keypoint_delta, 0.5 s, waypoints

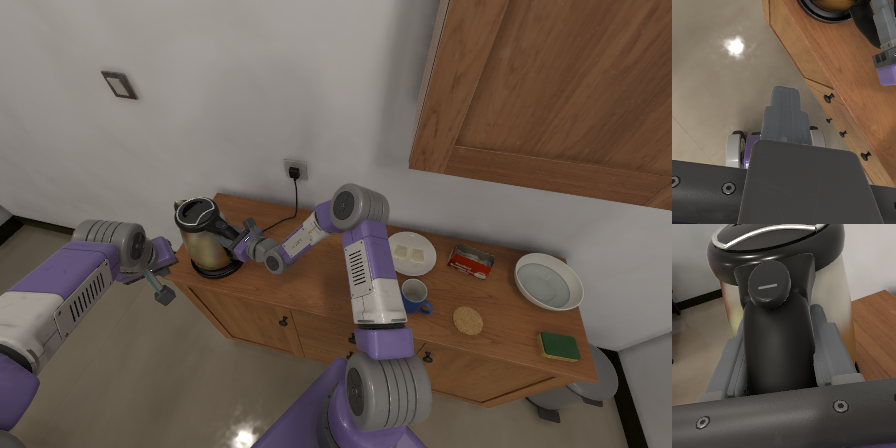R -339 724 529, -86 16 49, 50 0 87, 37. L -377 566 318, -21 92 33, 85 0 53, 0. Camera 928, 0 79 62, 100 0 0

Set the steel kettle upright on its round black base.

R499499500481501465521502534 L508507522503501503496501499
